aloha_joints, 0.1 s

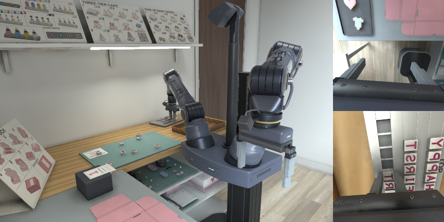R joints 107 38 -18 64 23 63 -141, -166 -705 832, 0 0 -100, 25 -97 0, 25. L joints 21 14 -3 76 -18 82 -23, 420 462 1052, 0 0 -100, 0 -100 0, 110. Torso joints 468. Base. Camera 902 755 1339, -55 -80 -23, -82 58 -4
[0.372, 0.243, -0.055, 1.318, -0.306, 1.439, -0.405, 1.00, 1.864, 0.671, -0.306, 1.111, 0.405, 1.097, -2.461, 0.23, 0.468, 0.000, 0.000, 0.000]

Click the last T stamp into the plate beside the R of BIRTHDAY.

[0.372, 0.243, -0.055, 1.319, -0.306, 1.438, -0.405, 1.00, 1.864, 0.670, -0.308, 1.104, 0.403, 1.104, -2.458, 0.33, 0.468, 0.000, 0.000, 0.000]
